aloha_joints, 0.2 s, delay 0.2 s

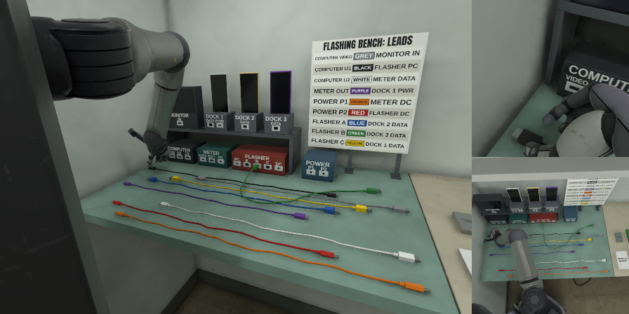R joints 102 39 20 84 4 30 15, 612 -289 33, 50 38 -78, 61 -79 0, 15, tips 13 20 104, 12 58 105, 6 37 62, -8 34 55. Torso joints 810. Base. Camera -380 -160 362, 85 -41 -33, -45 -89 -5
[1.786, 0.676, 0.353, 1.472, 0.072, 0.529, 0.266, 0.18, 0.013, 0.020, 0.104, 0.012, 0.058, 0.105, 0.006, 0.037, 0.062, -0.008, 0.034, 0.055, 0.810, 0.000, 0.000, 0.000]

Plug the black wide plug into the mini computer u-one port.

[1.688, 0.646, 0.395, 1.386, 0.050, 0.528, 0.301, 0.18, 0.012, 0.020, 0.104, 0.012, 0.058, 0.105, 0.006, 0.037, 0.062, -0.008, 0.034, 0.055, 0.810, 0.000, 0.000, 0.000]
